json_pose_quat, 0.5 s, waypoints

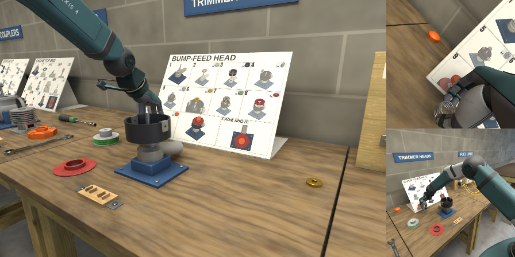R 668 327 46, 0 0 -100, 89 46 0, 24, tips 15 26 124, 21 64 125, 4 66 125. Base. Camera 394 -363 263, 50 82 -29, 85 -53 -2
{"arm": {"position": [0.668, 0.327, 0.046], "rotation": [0.001, 0.522, 0.853, 0.000], "gripper": 0.024, "thumb": [0.015, 0.026, 0.124], "index": [0.021, 0.064, 0.125], "middle": [0.004, 0.066, 0.125]}, "base": [0.000, 0.000, 0.000]}

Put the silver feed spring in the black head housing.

{"arm": {"position": [0.641, 0.266, 0.143], "rotation": [-0.001, 0.551, 0.835, -0.001], "gripper": 0.009, "thumb": [0.016, 0.037, 0.122], "index": [0.020, 0.057, 0.123], "middle": [0.004, 0.061, 0.124]}}
